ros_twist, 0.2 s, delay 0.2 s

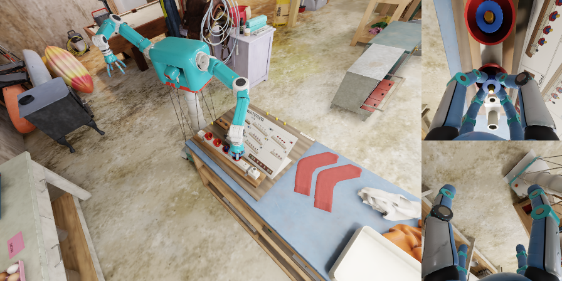R 310 -374 1236, 1 1 -100, 1 100 1, 126, tips 0 -73 123, 72 0 123, 0 72 123, -72 0 123. L 409 678 950, 1 -1 -100, -87 -50 -1, 20, tips 0 17 122, 17 0 122, 0 -17 123, -16 0 123. Base. Camera 923 964 1849, -46 -42 -78, -53 83 -14

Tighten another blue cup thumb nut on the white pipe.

right_twist: {linear: {x: 0.000, y: 0.000, z: 0.000}, angular: {x: 0.00, y: 0.00, z: 0.00}}
right_gripper: {position: 0.126}
right_thumb: {thumb_x: 0.000, thumb_y: 0.000, thumb_z: 0.000}
right_index: {index_x: 0.000, index_y: 0.000, index_z: 0.000}
right_middle: {middle_x: 0.000, middle_y: 0.000, middle_z: 0.000}
right_ring: {ring_x: 0.000, ring_y: 0.000, ring_z: 0.000}
left_twist: {linear: {x: 0.000, y: 0.000, z: 0.000}, angular: {x: 0.00, y: 0.01, z: 0.34}}
left_gripper: {position: 0.006}
left_thumb: {thumb_x: 0.000, thumb_y: 0.041, thumb_z: 0.018}
left_index: {index_x: 0.058, index_y: 0.000, index_z: 0.028}
left_middle: {middle_x: 0.000, middle_y: -0.061, middle_z: 0.028}
left_ring: {ring_x: -0.063, ring_y: 0.000, ring_z: 0.030}
cmd_vel: {linear: {x: 0.000, y: 0.000}, angular: {z: 0.00}}
